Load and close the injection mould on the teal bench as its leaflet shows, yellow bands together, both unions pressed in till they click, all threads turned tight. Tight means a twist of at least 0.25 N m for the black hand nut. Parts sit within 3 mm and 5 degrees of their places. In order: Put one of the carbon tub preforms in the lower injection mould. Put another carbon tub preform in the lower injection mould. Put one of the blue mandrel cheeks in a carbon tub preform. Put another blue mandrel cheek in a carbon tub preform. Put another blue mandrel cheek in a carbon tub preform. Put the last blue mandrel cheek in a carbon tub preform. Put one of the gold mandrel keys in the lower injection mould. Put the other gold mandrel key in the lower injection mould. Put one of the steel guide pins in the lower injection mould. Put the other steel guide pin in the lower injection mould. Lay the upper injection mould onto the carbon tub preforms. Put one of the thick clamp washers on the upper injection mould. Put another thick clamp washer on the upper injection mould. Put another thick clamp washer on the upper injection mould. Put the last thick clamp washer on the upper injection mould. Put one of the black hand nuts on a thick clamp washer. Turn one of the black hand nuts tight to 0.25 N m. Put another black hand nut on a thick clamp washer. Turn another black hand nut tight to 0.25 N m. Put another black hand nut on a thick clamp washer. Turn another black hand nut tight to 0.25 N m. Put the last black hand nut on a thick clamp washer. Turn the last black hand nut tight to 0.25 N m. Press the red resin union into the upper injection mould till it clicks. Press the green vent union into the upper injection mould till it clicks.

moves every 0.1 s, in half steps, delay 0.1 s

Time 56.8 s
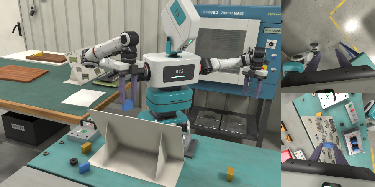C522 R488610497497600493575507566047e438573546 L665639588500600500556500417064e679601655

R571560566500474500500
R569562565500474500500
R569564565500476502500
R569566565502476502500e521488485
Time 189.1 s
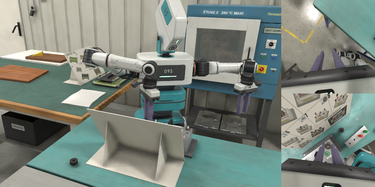C522 R513645520499600500460500592026e443572545 L645654563501600500409501459036e674604630

R608486465500502498500
R608494463
R608504463
R596524467
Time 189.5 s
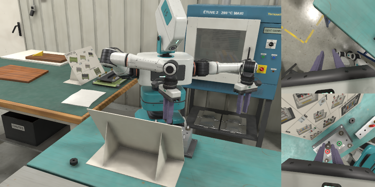C522 R536642513499600501461499592026e466571538 L645654563501600500409501459036e674604630

R577548474e579524488
R553556483
R527550489
R508536496
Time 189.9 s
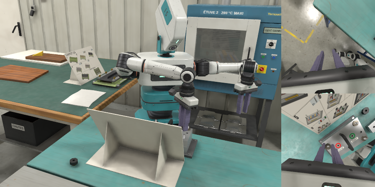C522 R553650507499600501461499592026e484576535 L645654563501600500409500459036e674604630

R502516500
R500504500
hold
hold
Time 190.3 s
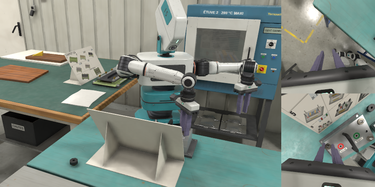C522 R554655507500600500461500592026e484578534 L645654563501600500409500459036e674604630

R500504500
R500508500
R500518500498500502500
R500526500
R500528500500500500500
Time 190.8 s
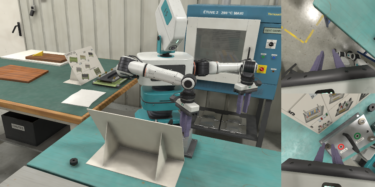C522 R554657507500600500461500592026e484579534 L645654563501600500409500459036e674604630

R500524500
R500514500
hold
hold
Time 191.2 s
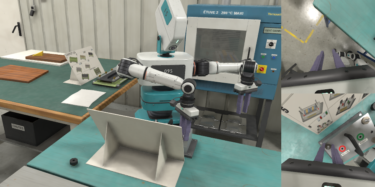C522 R554662507500600500461500592026e485581533 L645654563501600500409500459036e674604630

R500500500500500500523
hold
hold
hold
hold
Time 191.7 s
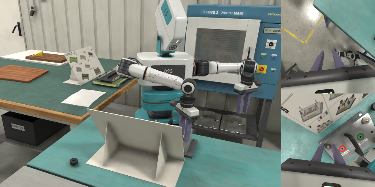C522 R554662507500600500461500592046e485581533 L645654563501600500409500459036e674604630

hold
R500492500
R500480500
R496462502
R492444504
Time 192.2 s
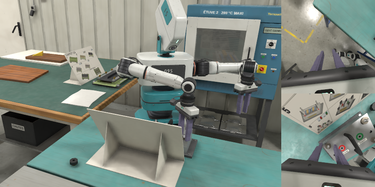C522 R554660507500600500461500592049e484580533 L645654563501600500409500459036e674604630

R475436511500498500500
R451434518
R427448526500498500500
R412470532502498500500
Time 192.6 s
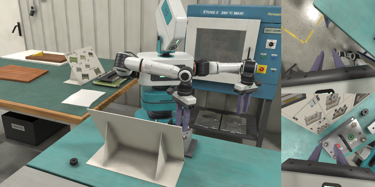C522 R548647509500600499460501592049e477574535 L645654563500600500409500459036e674604630

R406492533502498502500e407486521
R404506535502496502500e407492525
R404512535e404502529
R402514535502498500500e406510533
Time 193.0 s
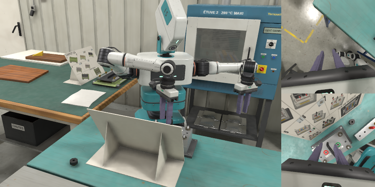C522 R528643516500600499458501591049e457570540 L645654563500600500409500459036e674604630

R402516535502496500500
R404518535
R406526535502498502500
R410536534502498502500
